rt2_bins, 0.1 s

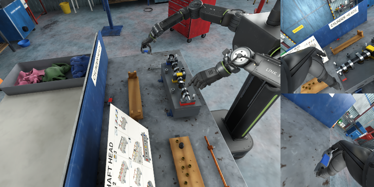R 621 -454 78, 0 0 -100, 93 -36 1, 47, tips 14 -1 105, 13 80 106, 5 38 53, -8 36 47, -18 35 43. L 444 189 267, 7 -22 -97, -100 -1 -7, 61, tips 13 11 103, 13 -89 104, 5 -37 62, -8 -34 56, -18 -33 50. Base. Camera 712 670 773, 0 -68 -73, -99 9 -9

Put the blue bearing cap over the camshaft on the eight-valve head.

0 119 144 137 128 128 133 155 128 128 128 128 128 128 128 128 128 128 128 128 128 128 128 128 128 128 128 128 128 63 128 128 128 128 128 128 128 128 128 128 128 128 128 128 128 128 128 128
